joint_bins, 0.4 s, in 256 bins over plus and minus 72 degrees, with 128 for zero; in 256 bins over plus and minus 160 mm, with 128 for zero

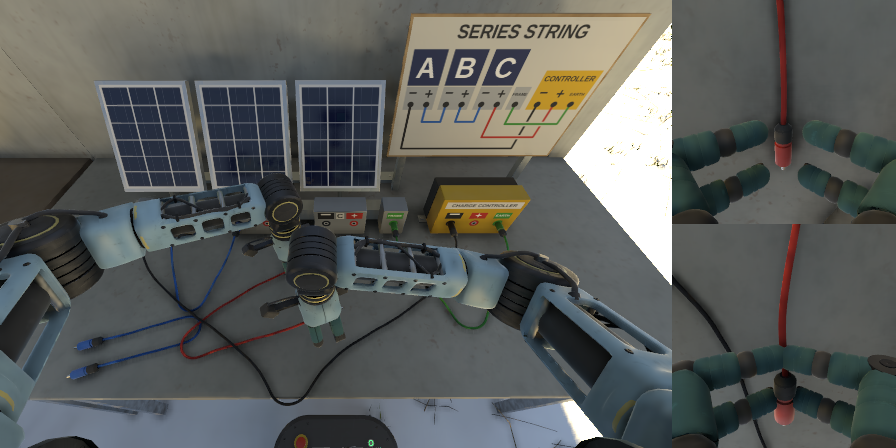R joints 56 13 -80 110 58 -102 70, 322 32 930, 0 0 -100, 93 36 0, 0, tips 19 -5 106, 19 5 106, -19 12 108, -19 -12 107. L joints 71 32 -90 95 73 -82 -90, 460 99 902, 0 0 -100, 90 43 0, 21, tips 19 20 107, 19 -18 107, -19 -18 107, -19 18 107. Torso joints 765. Base. Head 0 51. Camera 130 1 1460, 63 0 -78, 0 -100 0

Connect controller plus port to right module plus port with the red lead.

128 128 128 128 128 128 128 0 128 128 128 128 128 128 128 128 128 128 128 128 124 127 126 124 125 133 126 58 128 131 130 128 124 131 128 123 130 128 133 131 128 128 128 128 128 128
